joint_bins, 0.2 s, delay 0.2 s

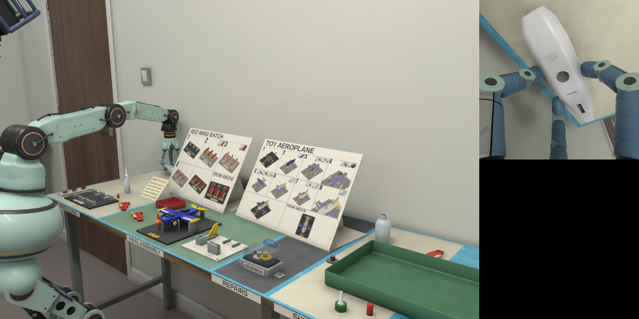R joints -8 66 28 -2 77 -108, 678 99 48, 1 0 -100, -45 90 -1, 49, tips 0 -29 145, 33 17 146, -27 14 146. Torso joints 238. Base. Camera -578 -1564 518, 71 67 -21, 69 -73 -2

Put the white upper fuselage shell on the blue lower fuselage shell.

127 106 167 128 111 136 60 128 127 128 128 128 128 128 128 128 128 128 128 128
